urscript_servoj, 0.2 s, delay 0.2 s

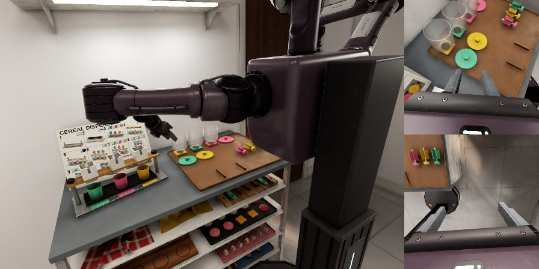R joints 7 144 -8 102 -78 52 97, 361 -469 1210, 0 0 -100, 7 -100 0, 110. L joints 107 73 -115 101 -46 25 -118, 533 259 998, 27 -58 -77, -90 -43 0, 41. Torso joints 745. Base. Camera -353 516 1355, 84 -40 -36, -46 -89 -8
servoj([0.1232, 2.5055, -0.1312, 1.7856, -1.3575, 0.9094, 1.6963]) # right
rq_move(0) # right
servoj([1.8643, 1.2694, -2.0050, 1.7645, -0.8061, 0.4422, -2.0672]) # left
rq_move(161) # left
set_torso([0.745])
set_base([0.000, 0.000, 0.0000])

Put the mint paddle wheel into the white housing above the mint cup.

servoj([1.7953, 1.1970, -1.9967, 2.0376, -0.6459, 0.0471, -1.6693]) # left
set_base([0.000, 0.000, 0.0003])
